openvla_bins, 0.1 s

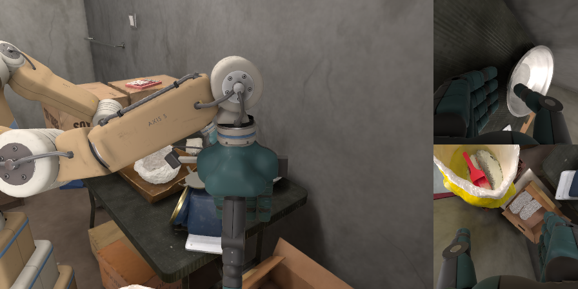R 38 161 533, 4 94 34, 16 -34 92, 156, tips 0 -96 181, 43 93 184, 14 93 184, -14 93 184, -43 93 184. L 72 96 1222, 55 82 19, 79 -43 -44, 35, tips 0 32 180, 43 -29 184, 14 -29 184, -14 -29 184, -43 -29 184. Camera 1392, 1 -91 -41

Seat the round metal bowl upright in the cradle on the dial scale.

128 128 128 128 128 128 255 128 128 128 128 128 128 128 128 128 128 128 128 128 128 128 128 129 128 128 128 128 58 128 128 128 128 128 128 128 128 128 128 128 128 128 128 128
